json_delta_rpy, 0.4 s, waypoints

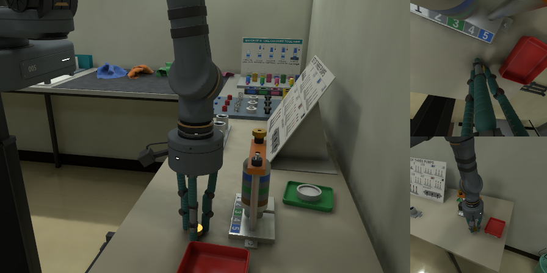R 539 -130 17, -1 0 -100, 90 -44 -1, 27. Base. Camera 658 -694 429, -17 92 -36, 98 18 1

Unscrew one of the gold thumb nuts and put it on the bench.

{"arm": {"position": {"x": -1.0, "y": -0.2, "z": -1.0}, "rotation": {"roll": 0.1, "pitch": 0.1, "yaw": 0.0}, "grip": 0.31}, "base": {"forward": 0.0, "left": -0.2, "turn_left": 0.0}}
